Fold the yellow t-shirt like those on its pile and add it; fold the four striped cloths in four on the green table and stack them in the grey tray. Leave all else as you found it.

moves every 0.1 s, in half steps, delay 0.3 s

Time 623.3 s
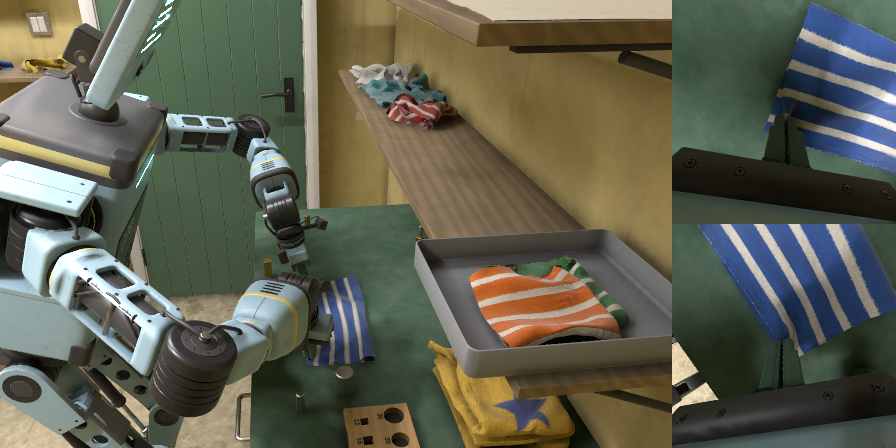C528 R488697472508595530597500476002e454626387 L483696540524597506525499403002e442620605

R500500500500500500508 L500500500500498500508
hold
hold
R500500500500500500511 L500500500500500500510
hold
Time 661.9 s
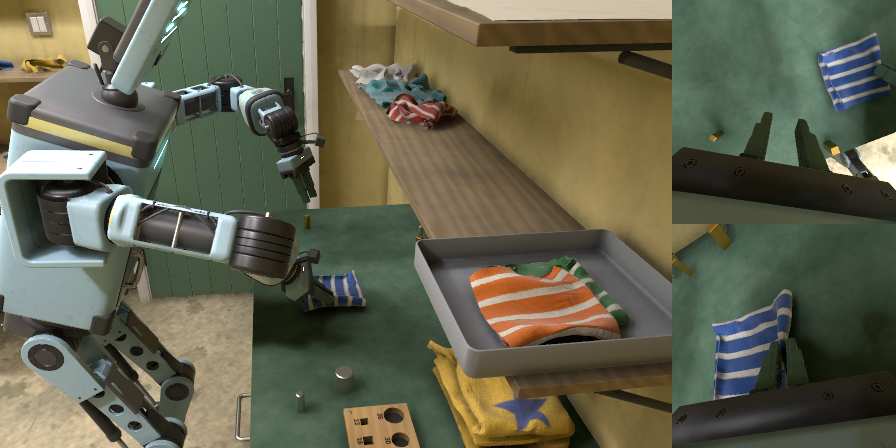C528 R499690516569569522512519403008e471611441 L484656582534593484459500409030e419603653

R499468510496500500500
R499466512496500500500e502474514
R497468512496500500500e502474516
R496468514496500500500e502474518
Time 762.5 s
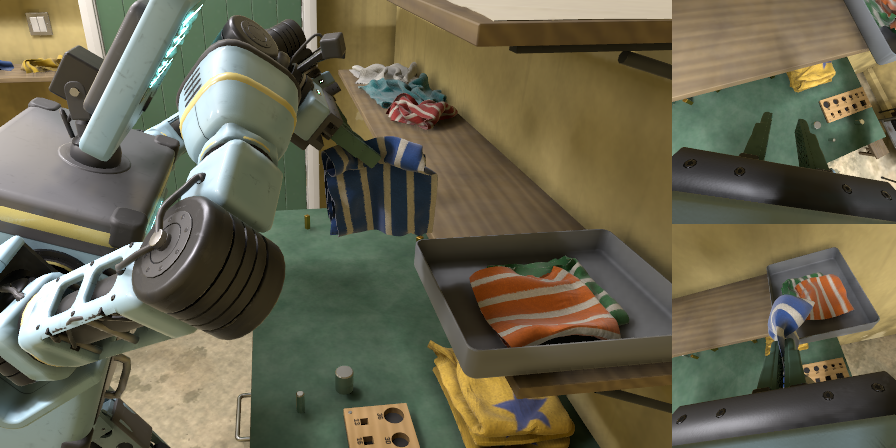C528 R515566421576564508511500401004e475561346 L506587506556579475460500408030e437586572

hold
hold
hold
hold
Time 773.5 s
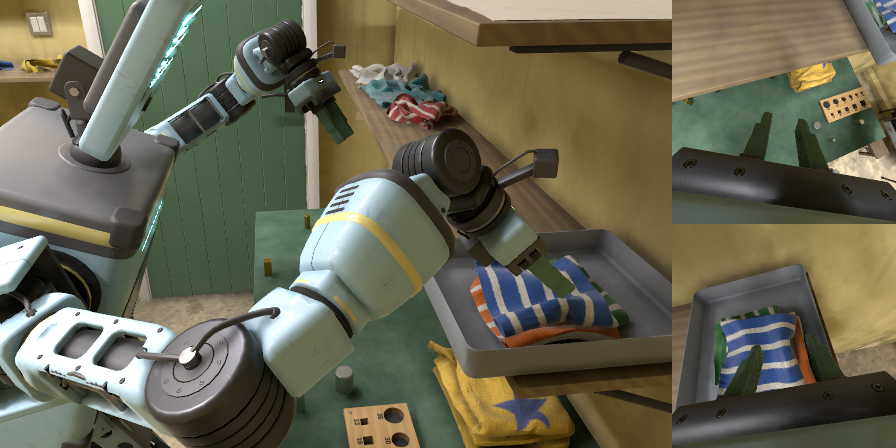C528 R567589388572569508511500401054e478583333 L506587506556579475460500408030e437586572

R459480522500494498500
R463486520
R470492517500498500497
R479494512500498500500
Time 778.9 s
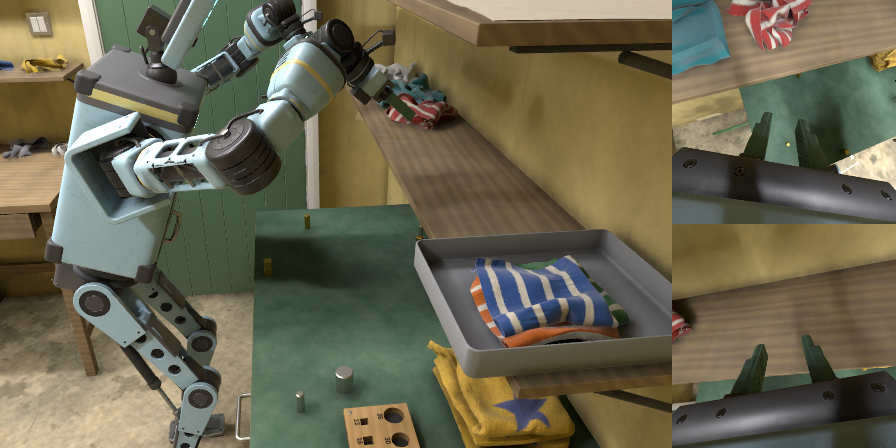C528 R538581528573567515521500402044e463579460 L492587638557579476461500408030e423586702

B500517500
B501515500
B501513500
B500511501
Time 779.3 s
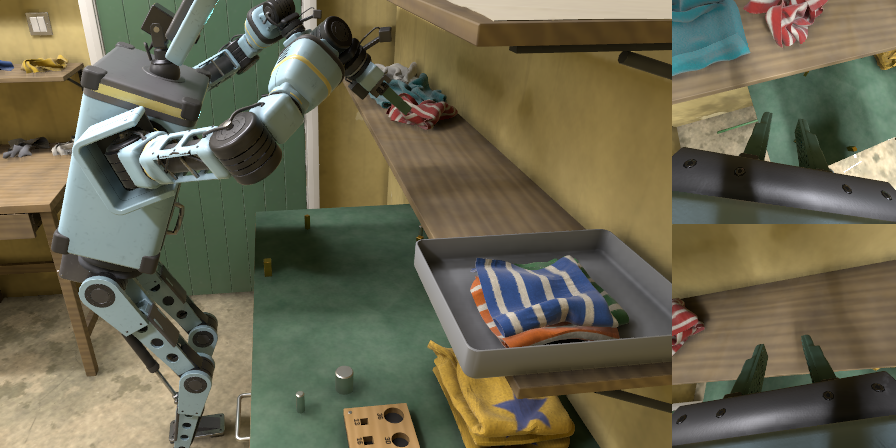C528 R537581538573567515521500402044e462579470 L491587648557579476461500408030e421586712

B500509501
B500506500
B500503500
hold
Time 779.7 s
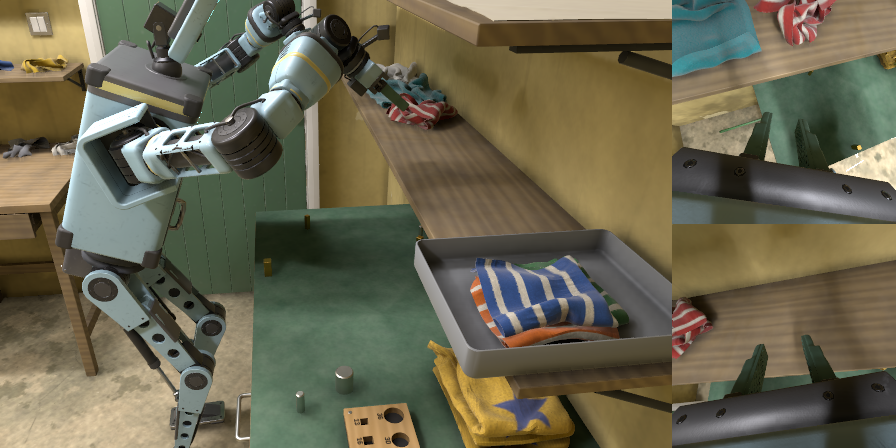C528 R537581544573567515521500402044e462579476 L490587654557579476462500408030e421586718

hold
hold
hold
hold
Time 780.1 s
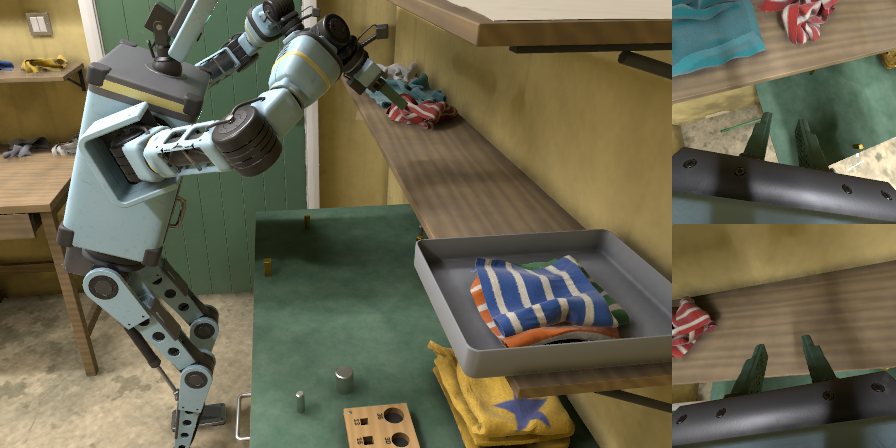C528 R537581545573567515521500402044e462579478 L490587655557579476462500408030e420586720

R501502510500496502500 L506500499
R501504522500492502497 L515502496500502500500
R501508536499488504500 L525504493500504500500
R502510547497486504500 L533504492500504500500
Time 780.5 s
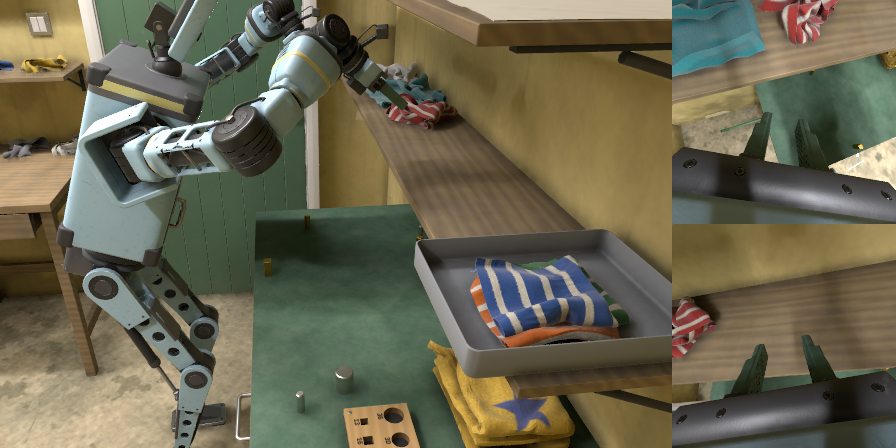C528 R537581545573567515521500402044e462579478 L490587655557579476462500408030e420586720

R504512559497482506500 L542506489500506500500
R505514569497478506497 L548508486500506500500
R506516573497476506500 L552508485500506500500
R507516572497474508500 L555508483500506500500
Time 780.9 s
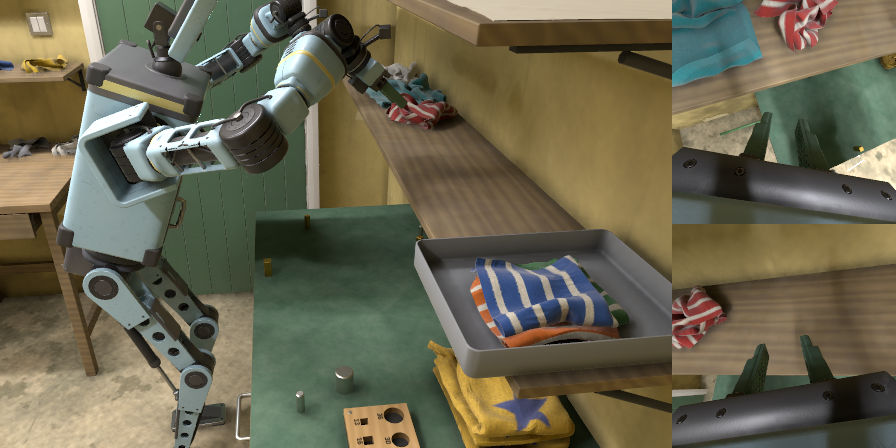C528 R537583554569569521531499405041e464579482 L496588653556579475459500409030e424587718

R509516572497474508500 L555510481500506498500
R511516572497476506496 L555510481500506498500
R511516570497474504500 L557510481500506500500
R513516568497474504500 L557510479500506500500
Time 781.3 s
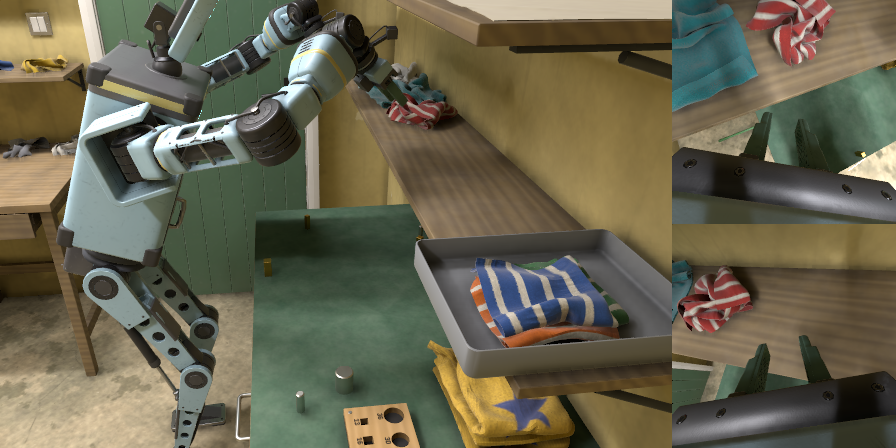C528 R539586570559574532548499412038e470580492 L508590650554579472455500411030e431587713

R515518569497474504500 L558512475
R515518567497474504497 L558514475500504498500
R514516558498478502500 L551514479500504498500
R514514546498482502500 L543510484500504500500
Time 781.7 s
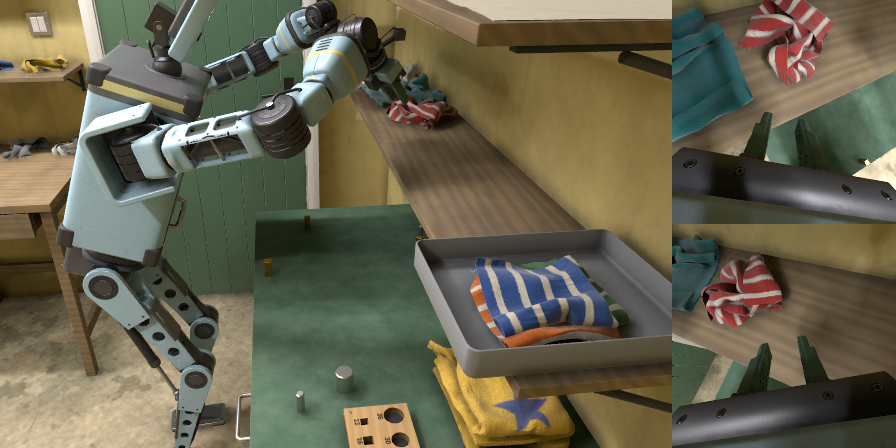C528 R541590586549577541564500423034e474581504 L520592645553579470450500413030e439588706

R510510534498486502500 L532506488
R507506523498490502500 L521504491500502498500
R504504513 L511502493
hold
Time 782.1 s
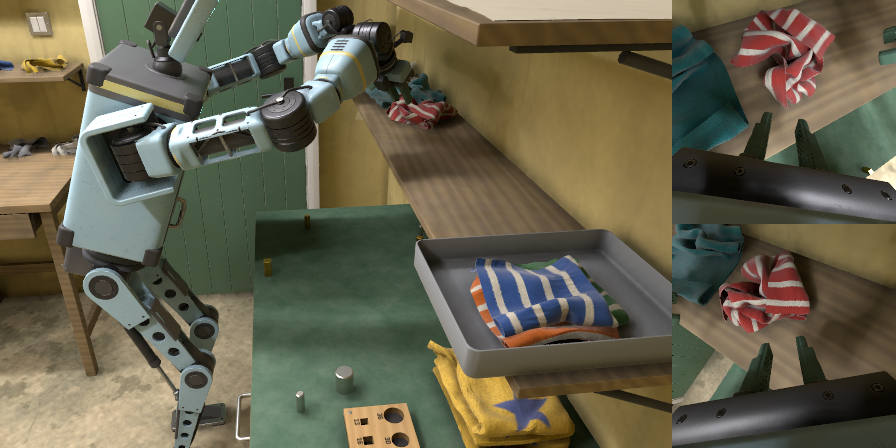C528 R544593598540578547576500435031e477582517 L531594641552579468448500415030e446588698

hold
hold
hold
hold
R498498500 L498500502 B501500500
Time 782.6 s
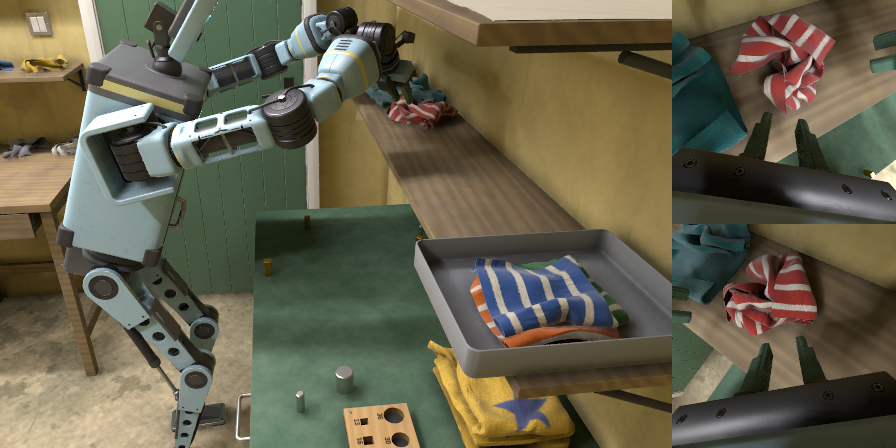C528 R545594600538579548578500437031e477582521 L533595640553579468447500415030e447588695

R492498501 L492500501 B503500499
R486500502 L486500502 B507500498
R481502504500498500500 L479502503 B510500497
R479502505 L477502505500498502500 B512500497
R477502505 L475502505 B513500497
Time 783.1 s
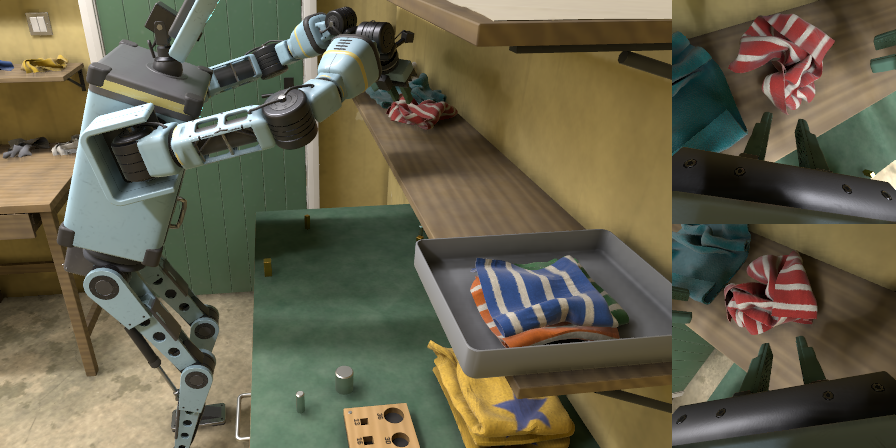C528 R544594600539579548578500437031e478582520 L533595640553579468447501415030e448588696

R475500505500498500500 L473498505e483496520 B513500497
R477500503 L475500503500498500500 B511500497
R482500502 L481500504 B509500497
R488498503e497490494 L486500500 B506500498
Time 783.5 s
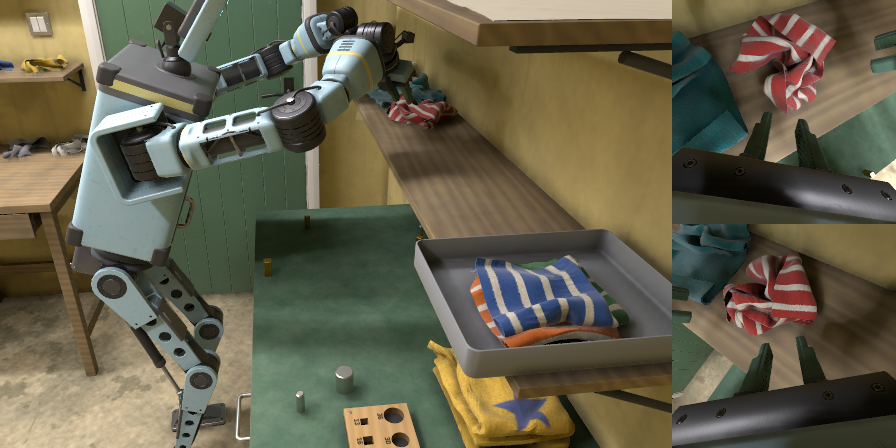C528 R545594600539579548578500437031e482582517 L533595640552579468447500415030e451589700

R494498501e498496498
Re500500500
hold
hold
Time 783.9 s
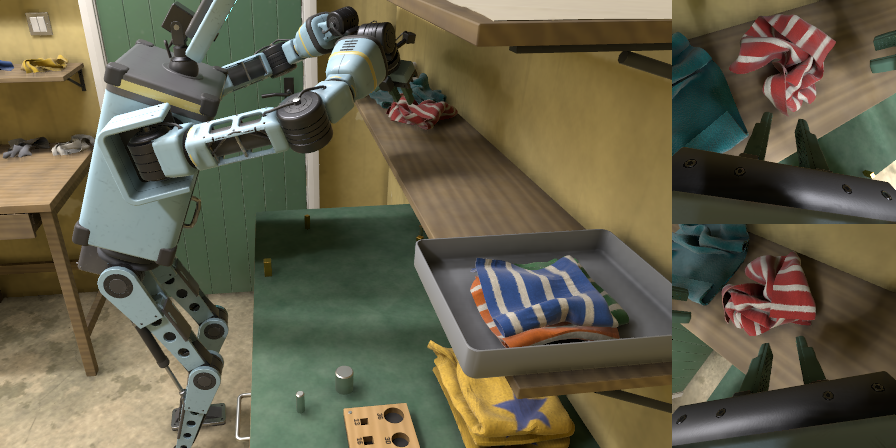C528 R546594600539579548578500437031e485582515 L534595640552579468447500415030e454588703

hold
R498500502500502500500 L507500505
R493500505 L513498512
R489500509502504498500 L520496520498502498500
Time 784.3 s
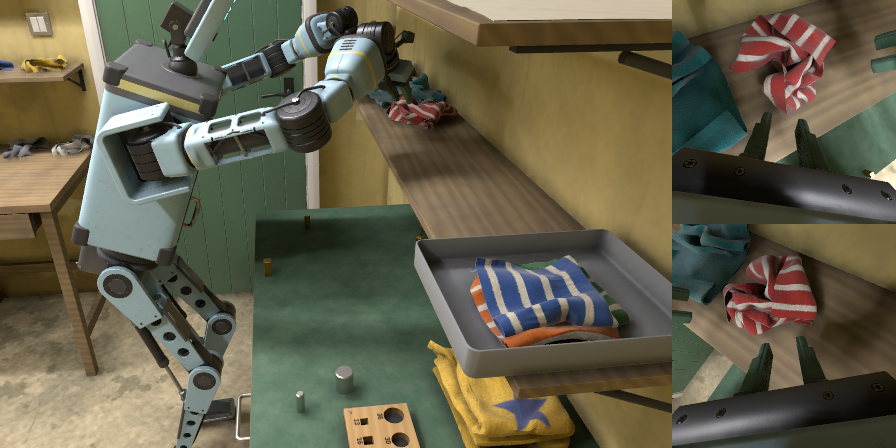C528 R545594600539579548578500437031e485582515 L533595640552579468447500415030e453588703

R486500515504506498497 L525496525
R484502520504510498500 L537498528498502498500
R479502526504512496500 L545498527498504498497
R476502531504512496500 L552500524498504496500
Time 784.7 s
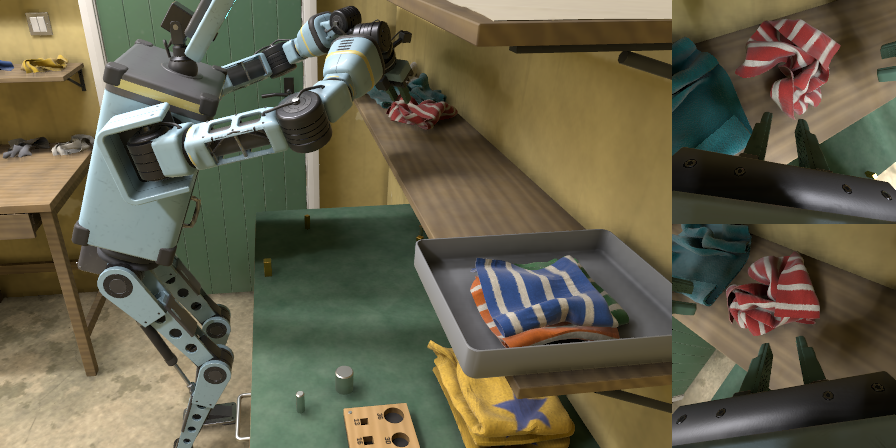C528 R543594601541578547576500435029e485582515 L537595643553578467447500415030e454588702

R474504537504512496500 L554500516498504496500
R473508543504514496500 L553508508498504498500
R475514545503514494500 L550514504498504498500
R476518548503512494500 L548518504
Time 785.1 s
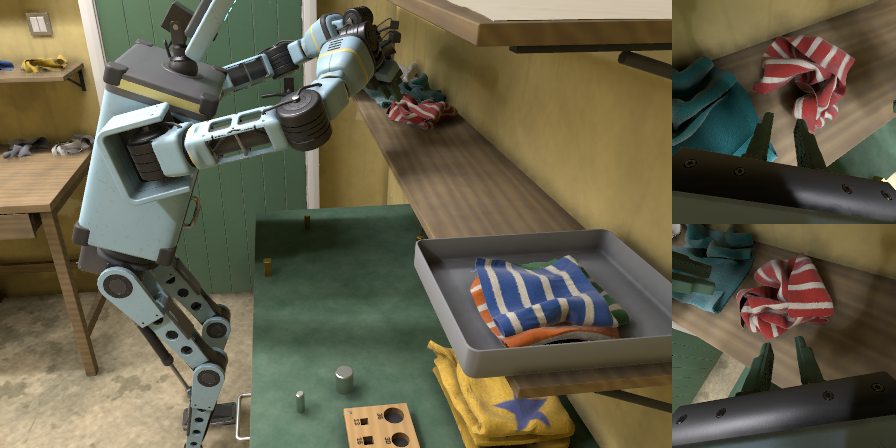C528 R539594607547576546570500429028e485581516 L547594649553577464444500417027e456589699

R482520548504512496500 L544520501500502498500
R490522549504512498500 L543524497500502498500
R496524548502510498500 L539524494
R501522542500508498500 L531522492
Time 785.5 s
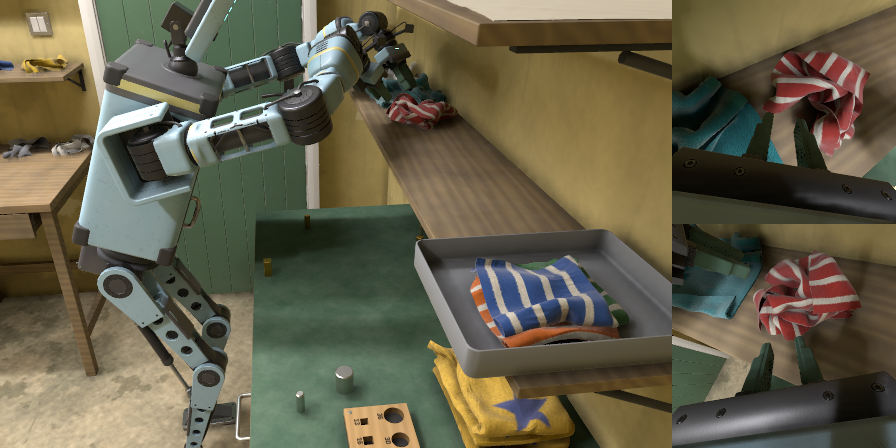C528 R534597618554573543562500422028e485580522 L558597650553576462442499418027e461589692

R502518534500506498500 L525520491
R503514527502504498500 L517514492
R504510517 L511510493
R501506508500502500500
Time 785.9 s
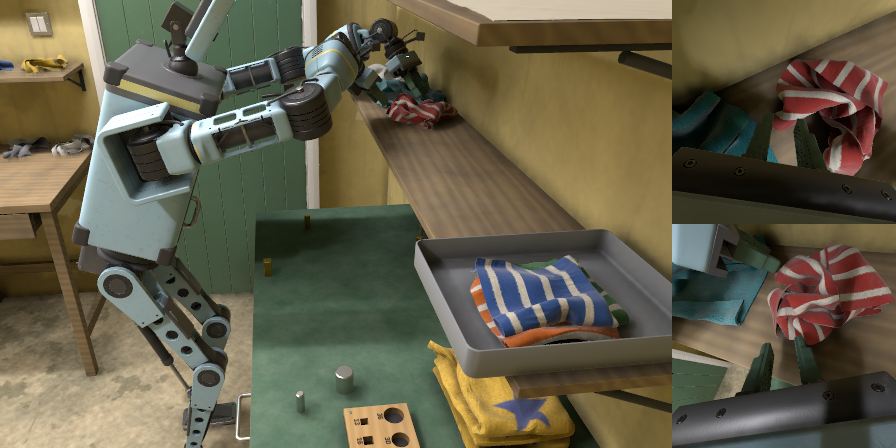C528 R533602627558571539556500417028e485581532 L566603648553576462441500419027e466589683

hold
hold
L500500500
hold
